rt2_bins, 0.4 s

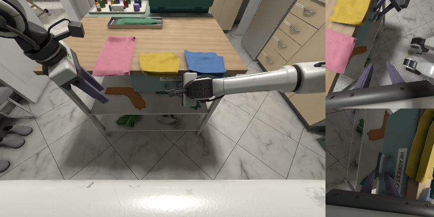R 578 -87 709, 66 14 -73, 74 1 67, 34. L 432 217 849, 17 -21 -96, -87 -49 -5, 50. Base. Head 0 55. Camera 142 0 1171, 57 0 -82, 0 -100 0

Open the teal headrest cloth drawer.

0 128 128 128 128 128 128 255 128 128 128 128 128 128 155 128 128 128 128 128
